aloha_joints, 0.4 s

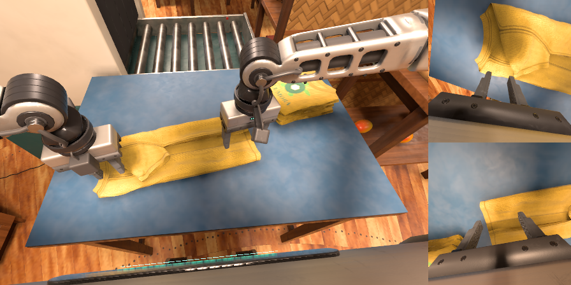R joints 88 34 -104 114 -98 77 -111, 371 -101 81, 0 0 -100, -20 98 0, 77. L joints 78 62 -96 132 -105 82 84, 312 210 82, 0 0 -100, 21 -98 0, 36. Torso joints 439. Base. Head -5 57. Camera 110 -6 478, 54 -5 -84, -9 -100 0
[1.357, 1.074, -1.670, 2.306, -1.841, 1.427, 1.469, 0.33, 1.535, 0.598, -1.817, 1.988, -1.711, 1.342, -1.936, 0.70, 0.439, 0.000, 0.000, 0.000, -0.088, 0.996]

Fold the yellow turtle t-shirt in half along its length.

[1.356, 1.073, -1.670, 2.307, -1.842, 1.427, 1.471, 0.33, 1.535, 0.599, -1.817, 1.990, -1.711, 1.342, -1.935, 0.70, 0.439, 0.000, 0.000, -0.090, -0.087, 0.995]
